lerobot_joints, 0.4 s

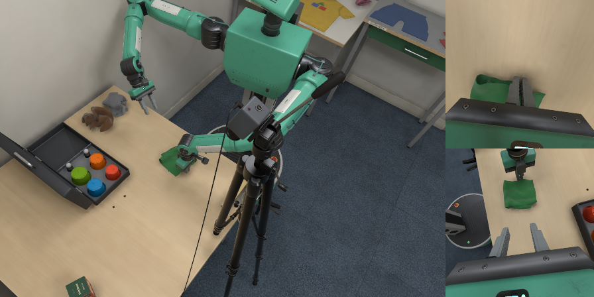R joints 86 95 -99 124 -70 54 -57, 422 -377 212, 19 54 -82, 96 -27 4, 40. L joints 85 -8 -123 76 -86 58 -16, 519 -132 14, 0 0 -100, 99 -17 -1, 4. Torso joints 621. Base. Camera 1292 260 1418, -56 -17 -81, -43 90 11
{"right_j1.pos": 85.5, "right_j2.pos": 94.9, "right_j3.pos": -98.7, "right_j4.pos": 124.1, "right_j5.pos": -70.1, "right_j6.pos": 54.4, "right_j7.pos": -56.5, "right_grip.pos": 37, "left_j1.pos": 85.4, "left_j2.pos": -7.7, "left_j3.pos": -122.5, "left_j4.pos": 75.6, "left_j5.pos": -86.2, "left_j6.pos": 58.0, "left_j7.pos": -16.1, "left_grip.pos": 4, "t1.pos": 621.2, "forward.pos": 0.0, "left.pos": 0.0, "turn_left.pos": 0.0}

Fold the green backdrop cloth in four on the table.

{"right_j1.pos": 85.5, "right_j2.pos": 94.9, "right_j3.pos": -98.7, "right_j4.pos": 124.2, "right_j5.pos": -70.1, "right_j6.pos": 54.4, "right_j7.pos": -56.5, "right_grip.pos": 37, "left_j1.pos": 86.0, "left_j2.pos": -7.1, "left_j3.pos": -122.4, "left_j4.pos": 76.5, "left_j5.pos": -86.2, "left_j6.pos": 58.1, "left_j7.pos": -15.8, "left_grip.pos": 0, "t1.pos": 621.3, "forward.pos": 0.0, "left.pos": 0.0, "turn_left.pos": 0.0}
